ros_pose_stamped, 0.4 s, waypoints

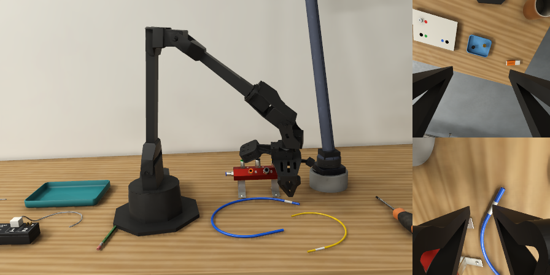R 72 -136 33, -27 11 -96, 91 -28 -29, 26. L 300 467 321, 2 -5 -100, -2 100 -5, 66. Camera 981 -438 437, -96 11 -26, 13 99 -6
right_pose: {position: {x: 0.0721, y: -0.1356, z: 0.0333}, orientation: {x: -0.797, y: -0.585, z: 0.080, w: 0.126}}
right_gripper: {position: 0.0264}
left_pose: {position: {x: 0.3003, y: 0.4667, z: 0.3214}, orientation: {x: -0.008, y: 1.000, z: -0.027, w: 0.011}}
left_gripper: {position: 0.0660}

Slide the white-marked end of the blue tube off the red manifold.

right_pose: {position: {x: 0.0773, y: -0.1377, z: 0.0262}, orientation: {x: -0.803, y: -0.579, z: 0.066, w: 0.124}}
right_gripper: {position: 0.0197}
left_pose: {position: {x: 0.3005, y: 0.4663, z: 0.3214}, orientation: {x: -0.008, y: 0.999, z: -0.028, w: 0.011}}
